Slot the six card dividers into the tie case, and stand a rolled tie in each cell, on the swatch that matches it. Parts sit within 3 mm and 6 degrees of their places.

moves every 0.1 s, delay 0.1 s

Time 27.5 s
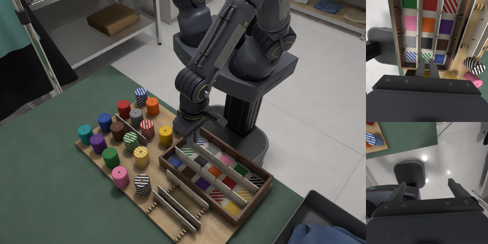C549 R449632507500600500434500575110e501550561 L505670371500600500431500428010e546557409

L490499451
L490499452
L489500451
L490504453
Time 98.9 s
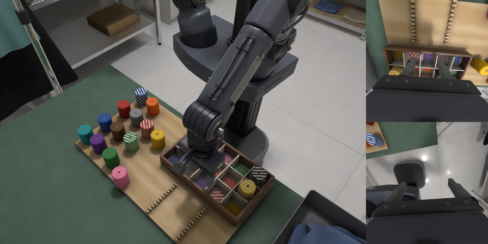C549 R449632507500600500434500575110e501550562 L505670347500600500428500570057e548568394

L446500507
L447499507
L448499507
L448499508
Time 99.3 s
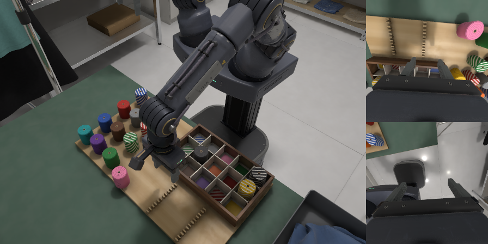C549 R449632507500600500434500575110e501550562 L481670351501600500428500570057e533576394

L449501507
L452502506
L459506506
L468509504
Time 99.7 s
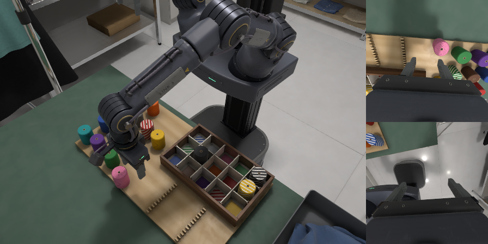C549 R449632507500600500434500575110e501550562 L459670354501600500428500570057e519589396

L482510502
L492509502
L498505501
hold
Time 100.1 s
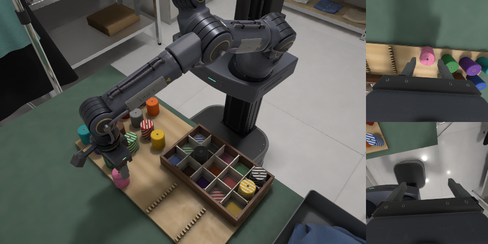C549 R449632507500600500434500575110e501550562 L452675355501600500428500570057e515595397

hold
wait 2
L501506500
L502512500
L502513500
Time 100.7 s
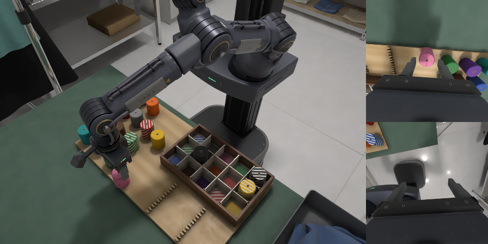C549 R449632508500600500434500575110e501550562 L452677355500600500428500570057e515596396

L501510500
L501505500
L501501500
hold
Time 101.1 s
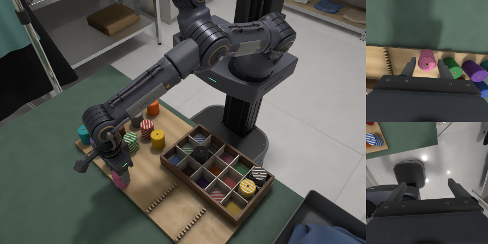C549 R449632507500600500434500575110e501550562 L452681355500600500428500570057e514597396

L501499501500500500483
hold
hold
hold
hold
